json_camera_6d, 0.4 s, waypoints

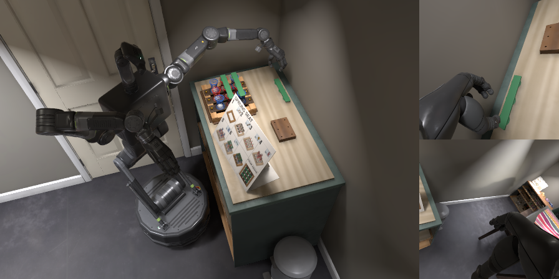R -169 92 1396, 8 61 79, 75 49 -45, 96, tips 15 -12 123, 21 106 124, 4 106 125, -13 107 122, -28 104 102. L 393 -428 2092, 8 61 79, -89 -31 33, 43, tips 15 -18 124, 24 -76 125, 6 -76 125, -10 -40 66, -21 -39 60. Base. Camera 1607, -8 -61 -79
{"right": {"position": [-0.169, 0.092, 1.396], "rotation": [0.659, -0.625, 0.419, 0.748, 0.487, -0.450], "gripper": 0.096, "thumb": [0.015, -0.012, 0.123], "index": [0.021, 0.106, 0.124], "middle": [0.004, 0.106, 0.125], "ring": [-0.013, 0.107, 0.122], "little": [-0.028, 0.104, 0.102]}, "left": {"position": [0.393, -0.428, 2.092], "rotation": [-0.446, 0.730, -0.518, -0.892, -0.313, 0.326], "gripper": 0.043, "thumb": [0.015, -0.018, 0.124], "index": [0.024, -0.076, 0.125], "middle": [0.006, -0.076, 0.125], "ring": [-0.010, -0.040, 0.066], "little": [-0.021, -0.039, 0.060]}, "base": [0.000, 0.000, 0.000]}

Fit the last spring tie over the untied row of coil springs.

{"right": {"position": [-0.168, 0.092, 1.396], "rotation": [0.659, -0.625, 0.419, 0.748, 0.488, -0.449], "gripper": 0.096, "thumb": [0.015, -0.012, 0.123], "index": [0.021, 0.106, 0.124], "middle": [0.004, 0.106, 0.125], "ring": [-0.013, 0.107, 0.122], "little": [-0.028, 0.104, 0.102]}, "left": {"position": [0.429, -0.395, 2.144], "rotation": [0.007, 0.790, -0.613, -0.997, 0.054, 0.058], "gripper": 0.043, "thumb": [0.015, -0.018, 0.124], "index": [0.024, -0.076, 0.125], "middle": [0.006, -0.076, 0.125], "ring": [-0.010, -0.041, 0.065], "little": [-0.021, -0.039, 0.059]}, "base": [0.000, 0.000, 0.000]}
